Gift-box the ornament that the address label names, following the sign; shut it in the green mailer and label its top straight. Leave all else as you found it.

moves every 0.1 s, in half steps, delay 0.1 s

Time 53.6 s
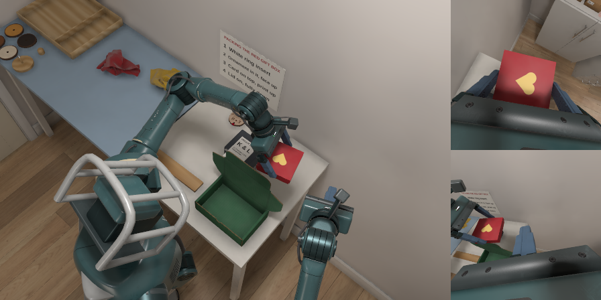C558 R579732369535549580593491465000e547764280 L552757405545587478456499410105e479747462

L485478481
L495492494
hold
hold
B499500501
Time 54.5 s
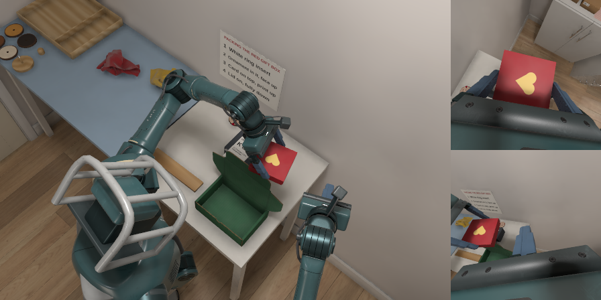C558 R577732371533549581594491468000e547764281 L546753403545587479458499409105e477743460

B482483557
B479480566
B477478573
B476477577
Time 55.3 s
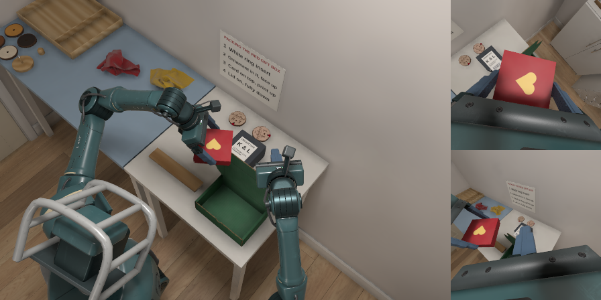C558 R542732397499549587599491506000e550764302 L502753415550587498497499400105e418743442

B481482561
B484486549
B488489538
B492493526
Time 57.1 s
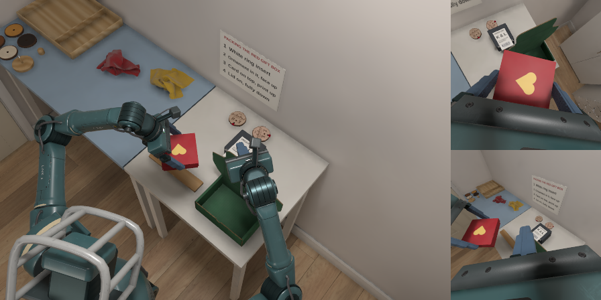C558 R522741405482549585596491526000e548772314 L479761414549587508516499401105e388750421

R500544500e500544500 L498544501e500542500
R500540500e500540500 L500540500e500540500
R500538500e500540500 L500538500e500540500
R500540500e500540500 L500540500e500540500
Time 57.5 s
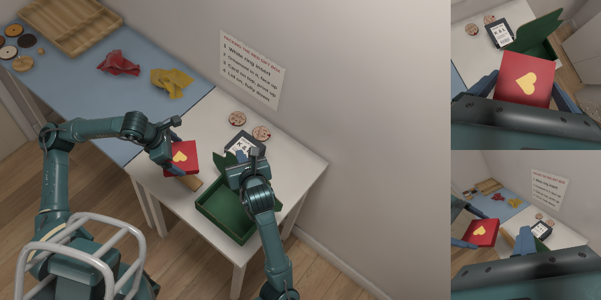C558 R522750405482549585596491526000e548781314 L479771415549587507516499401105e387759422

R500538500e500538500 L500536500e500538500
R500536500e500536500 L500536500e500538500
R500534500e501536502 L500534500e502538499
R500530500e497532505 L500528500e504536499
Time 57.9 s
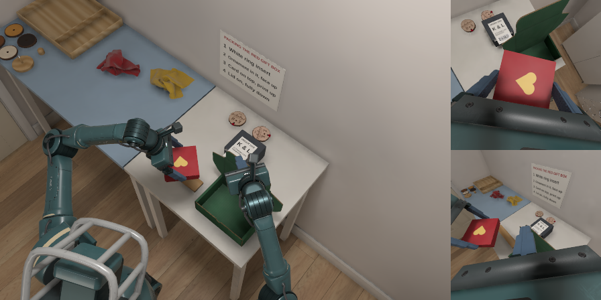C558 R522759405482549585596491526000e548791314 L479780415549587507516499401105e388770422

L500516500
L500502500
hold
hold
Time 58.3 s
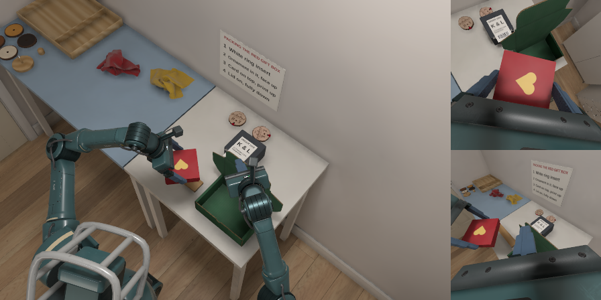C558 R522761405482549585596491526000e548793314 L479782415549587507516499401105e388772421

hold
R500502500
hold
R507508517494498500500 L513512494499494498500
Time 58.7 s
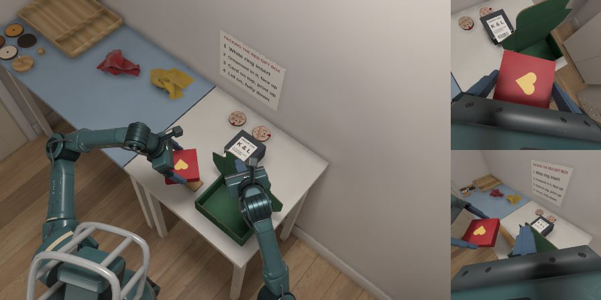C558 R522762405482549585596491526000e548793314 L479783415549587508516499401105e388772421

R521520542484494501500 L533532486497482497500
R531534564473492502500 L552554477494472495500
R538544572466492499500 L562570469494466493500
R534550567463492496500 L563576465496464493500
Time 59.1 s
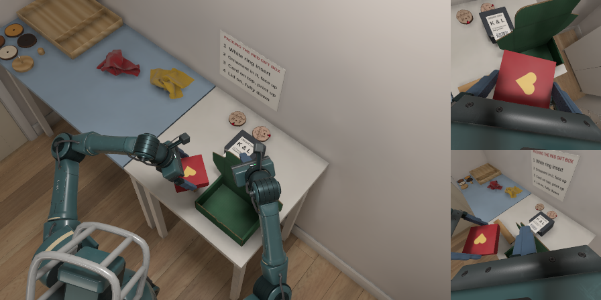C558 R527767415478560577595495531000e545789319 L486790411550586513530496405105e392773422

R530552554463492494500 L558580464499462496500
R526552538467494493500 L558582464499462498500
R518546526475496493500 L558582464500462500500
R513534515486500494500 L565580466501462502500
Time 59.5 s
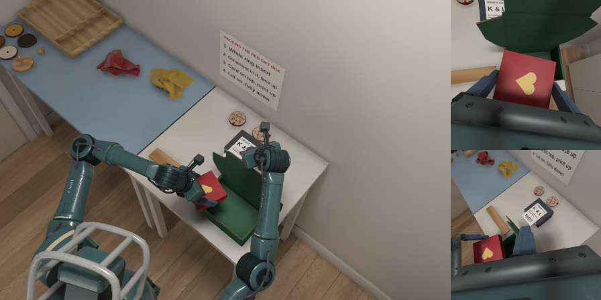C558 R533778425477579557593501537000e530773331 L500809403546585527557495418105e410777422

R506516507493500496500 L573574470502462506500
L570558477502468506500
L561540486504476505500
L542522494503484503500
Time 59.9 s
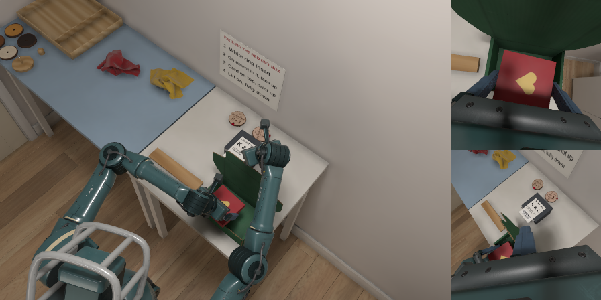C558 R534780426478581554593500537000e527771333 L513821399536586537573499432105e427779417

L520508496
hold
hold
hold
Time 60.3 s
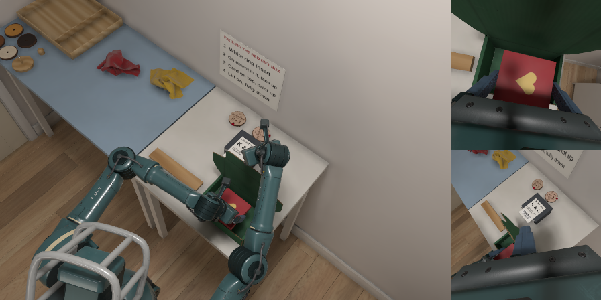C558 R533780426478581554593500537000e527772333 L517823398533586539577500436105e434779413

hold
L509512524
L518526547498500501500
L518544547
L513552530
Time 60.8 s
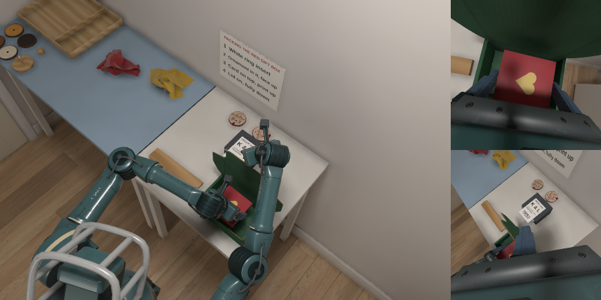C558 R533780426478581554593500537000e527772333 L519826403533586539576500436105e434781414

L508562514
L504564507500498500500e506524498
L503554503
L501542502
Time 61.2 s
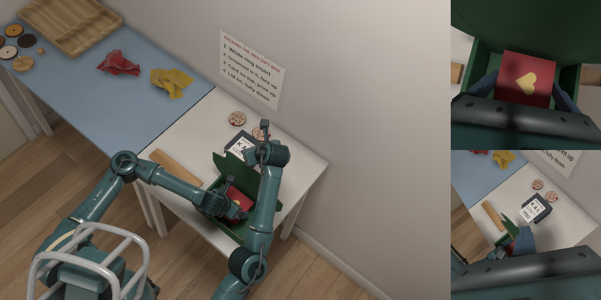C558 R534780426478581554593500537000e527772333 L521838408532586539577500436105e434787414

L500532500
L500524500500500500510
L500514500
hold
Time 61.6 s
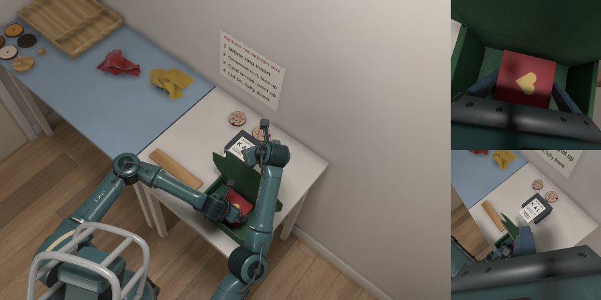C558 R533780426478581554593500537000e527772333 L521845408532586539577500436110e435791414

hold
hold
L497476497
L493450492
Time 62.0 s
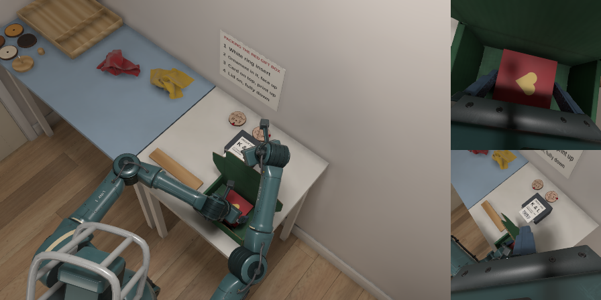C558 R533780426478581554593500537000e527772333 L521846408532586539577500436110e434791414

L485428484
L476422476500502500460
L471430486502512499460
L468440499501522498460
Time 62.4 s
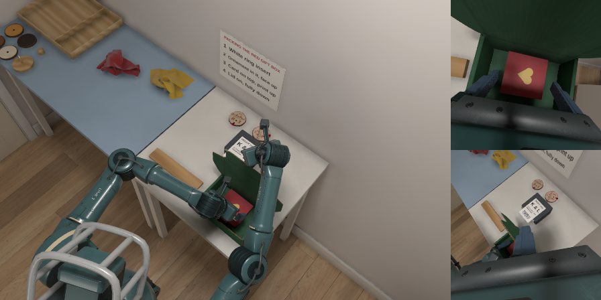C558 R534780426478581554593500537000e527772333 L517830404534586538575500433099e431783415

L463440517501530498460
L460430528503536497460
L462428534503540497460
L468434534503540495500
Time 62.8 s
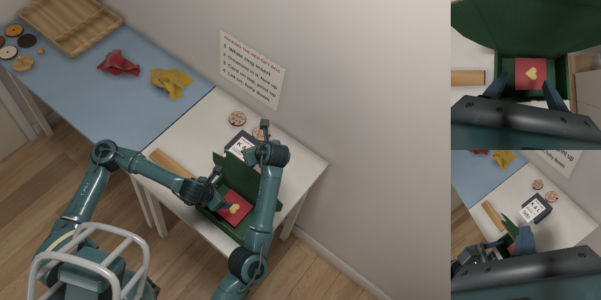C558 R533780426478581554593500537000e527772333 L510818408543585532559500420069e420779419

L473440535503538495500
L478446533501538498500e444490508
L484452532501538498500
L488458531501540496500
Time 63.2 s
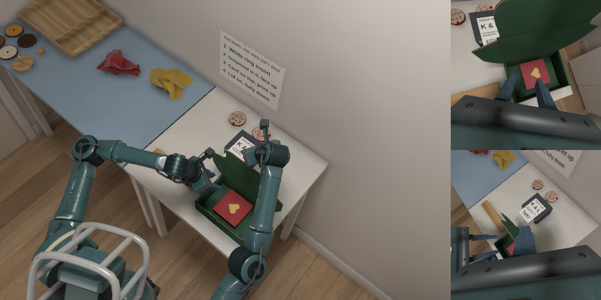C558 R533780426478581554593500537000e527772333 L504806414552583519535499406041e407777422

L492466531501540496500
L496470530501540498500
L500474527501540498500
L502480529499540498500
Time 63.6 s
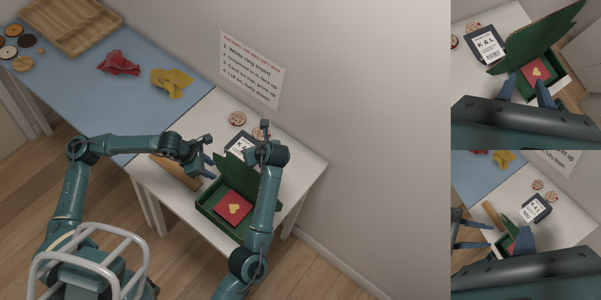C558 R534780426478581554593500537000e527772333 L503798421558582502504499400041e401779423

L504486528499538498500
L506488529499540496500
L508492529501540496500
L507498531501540496500
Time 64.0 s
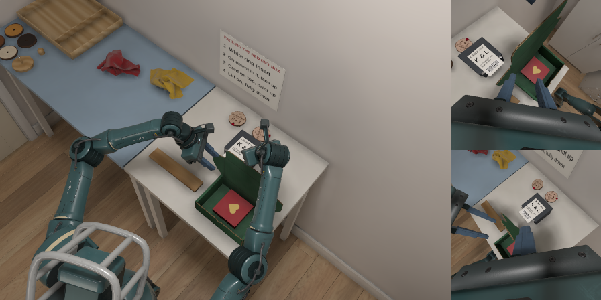C558 R534780426478581554593500537000e527772333 L504795427558580487479499402041e404780423

L509500531499538498500
L508502533499538498500
L508506535499538498500
L507510538499538498500
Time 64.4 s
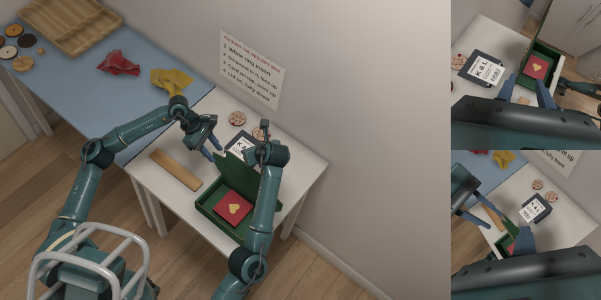C558 R534780426478581554593500537000e527772333 L505795433553580471453499412041e412781422

L506510534499532498500
L505508524499522498500
L502504514501512498500
hold
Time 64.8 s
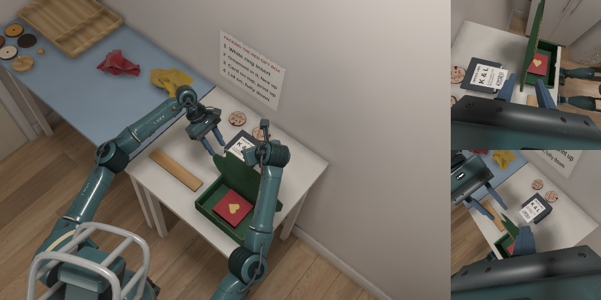C558 R534780426478581554593500537000e527772333 L506797439547579460436499423041e424779418

hold
hold
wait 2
Re506492492
Re509484487
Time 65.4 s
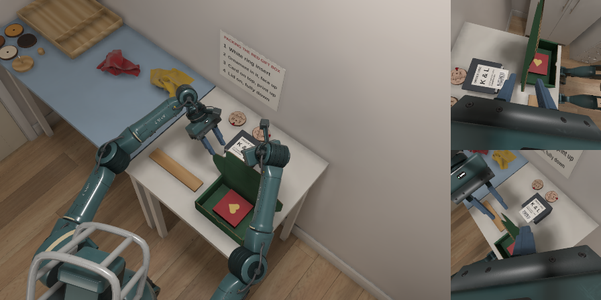C558 R533780426478581554593500537000e527772333 L506797440547579460436500423041e425779418

Re508482485
Re505484488
Re505482488
Re503480489
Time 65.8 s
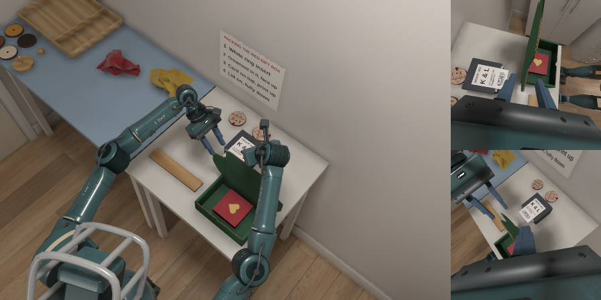C558 R533780426478581554593500537000e529768330 L506797440547579460436500423041e425779418

Re502478487
Re499480490
Re497478490
hold
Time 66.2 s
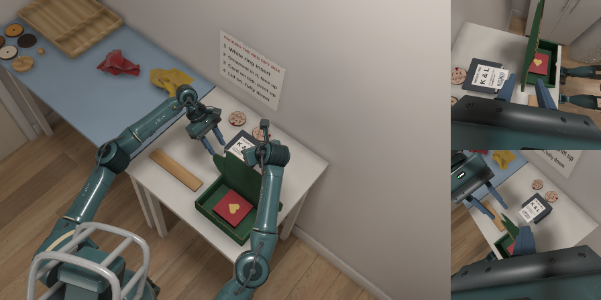C558 R534780426478581555593500537000e529764328 L506797440547579460436500423041e425779418

Re497482490
hold
hold
R498500501500500500500
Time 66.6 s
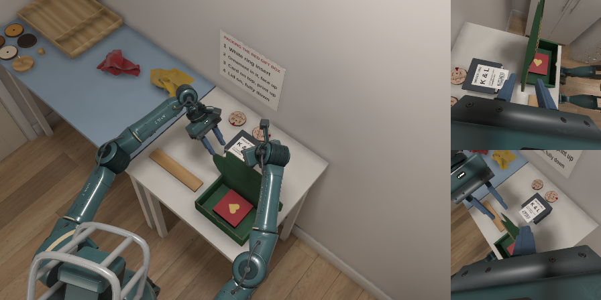C558 R534780426478581555593500537000e529760327 L506797440547579460436500423041e425779418

R500500500
hold
R489510505 L505510494500500500494
R470532513 L514528485500498500500
R458542514 L525544478
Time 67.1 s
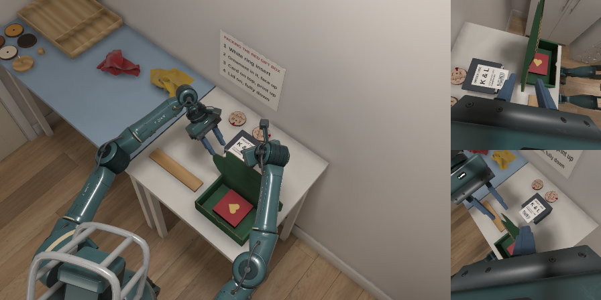C558 R533781426478581555593500537000e529761327 L506798439547579460436500423039e425779418

R461534503 L531552472500498500494
R474520495 L530548473
R488508495 L523538479500500500494
L516524489
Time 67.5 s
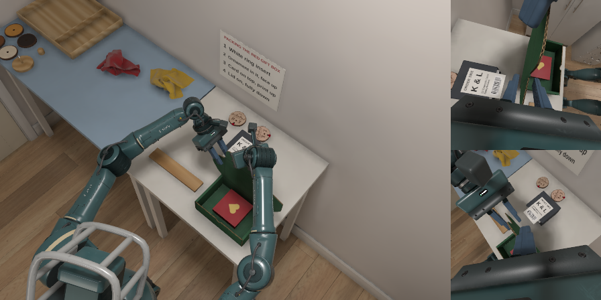C558 R525788427478581555593500537000e532762325 L512807434547579461437500423029e425785419

L507512496499500498494
L502502499
L500500500500500500494
hold
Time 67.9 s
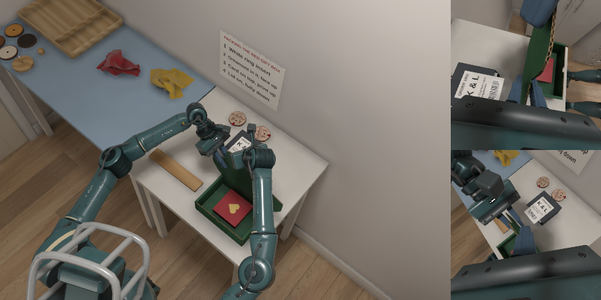C558 R525788427478581555593500537000e532762325 L514811433548579461437500423013e425787418

L500500500500500500497
hold
L500500500500500500497
hold
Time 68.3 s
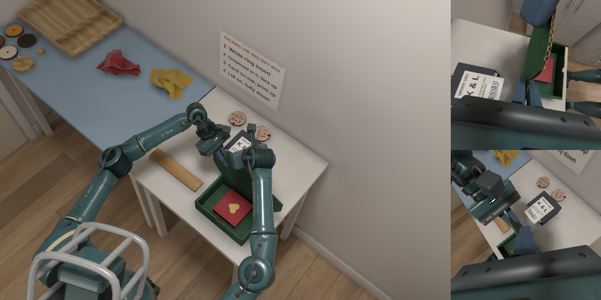C558 R525788427478581555593500537000e532762325 L514811433548579461437500423003e425787418

hold
hold
hold
L500500500500500500504
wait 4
R490498486
R478498475
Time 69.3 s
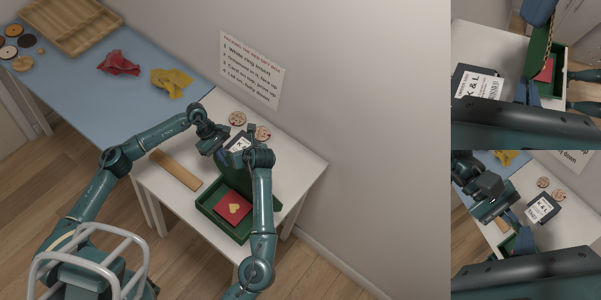C558 R525788427478581555593500537000e532762325 L514811433548579461436500423003e425787418

R478500473
R479502477
R479508477500500500500
R478512475
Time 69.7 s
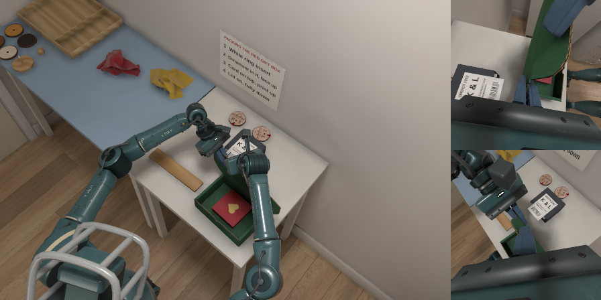C558 R521789422479581555593499536000e537761320 L514811432548579461435501424003e425787418

R481516476
R483520478 L499502504497496503504
R484524482
R487526483
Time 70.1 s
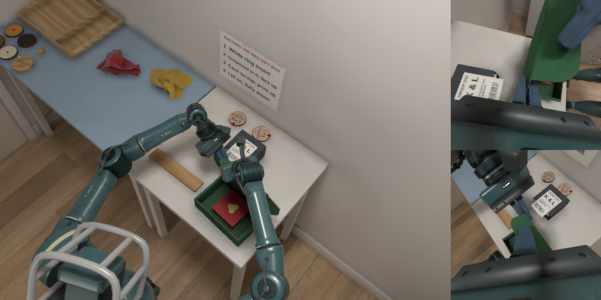C558 R517792418479580556593499536000e540761315 L514811432548579461436501424004e425787419

R490528488
R493528492 L499500504499498502500
R496520495
R499512496 L499500504
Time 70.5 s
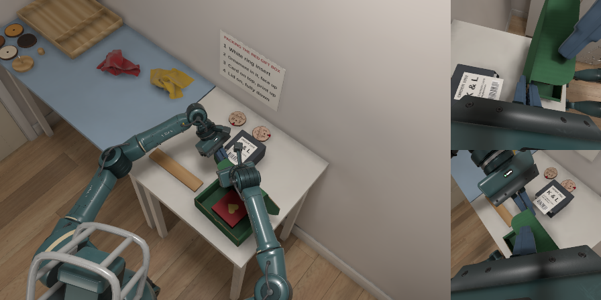C558 R516796417479580556593499536000e542762313 L514811432548579461435501424003e425787418

hold
hold
R502486499
R504464501
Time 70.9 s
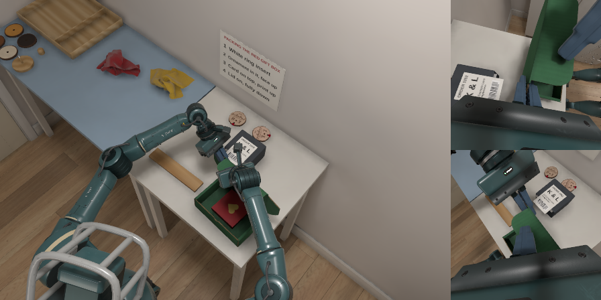C558 R516796416479580555593500536000e542762313 L514811432548579461435501424003e425787418

R515444494
R527436484499498498540 L501500502498498501527
R544444471498496492500
R555458459493492483500
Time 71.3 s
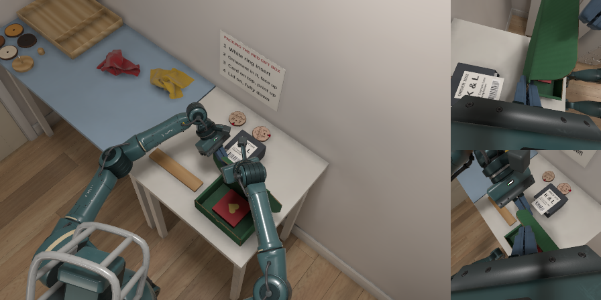C558 R521784413480581554593498538010e541758311 L514811433548579460436500423011e425787418

R567472445491488476500
R576478432489484470500 L498500501502500501500
R582494424486480473500 L490498507507500508500
R582510424484476480500e521500458 L480498516513500515500
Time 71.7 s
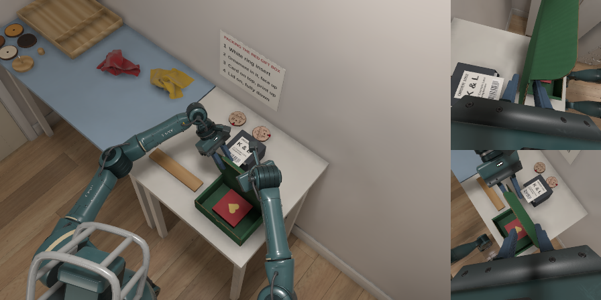C558 R534780402489587548587485546040e543755306 L514811433547579461436500423030e425787418

R583534434480472489500e520514475 L474496524516500518500
R579552450479470498500e515528496 L472496525516500520500
R576570476478470504500e506540527 L472496525519500522500
R570576496479472508500e491540555 L472498525519500522500
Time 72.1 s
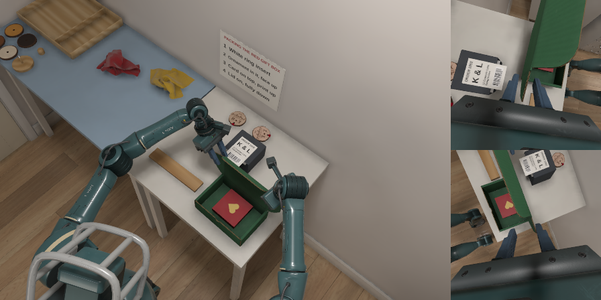C558 R550787390486593533575488565040e547758300 L508810438536589470437500423030e426783417

R553568512484478509500 L473496522516500518500
R536550515489484505500 L478496519512500513500
R518526511 L488498510507500508500
R506510505
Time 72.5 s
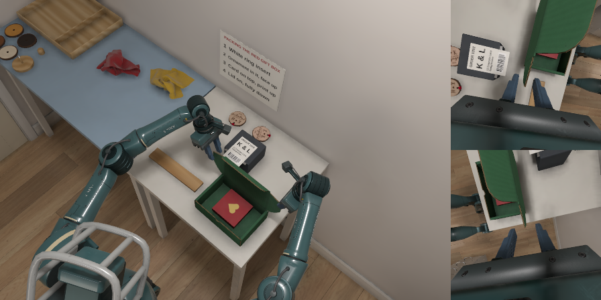C558 R561800391477595520565500576040e544765312 L503809442525595480437500423030e428778416

R500500500500500500500
hold
hold
hold
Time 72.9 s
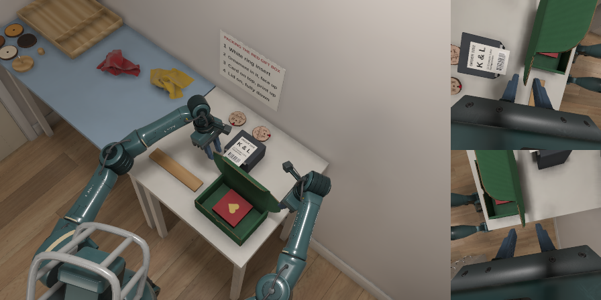C558 R561800391477595520565500576040e543766314 L503809442524595480437500423030e428778416

hold
R490524501500502500494 L501502502500504500494
R481550499500504500500 L501504504500506500500
R481558499500504500500 L503510503
R486544502500504500494 L504514499502502499500
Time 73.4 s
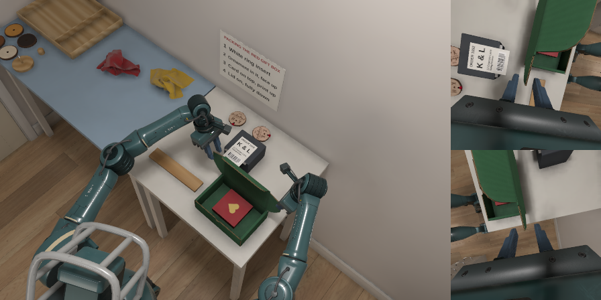C558 R559805392477595520566500575034e546768312 L503809442524595480435500424030e429778416

R490524503 L502512499
R496512501500500500494 L500508500500500500500
L500504500500500500494
R501500502501500502494
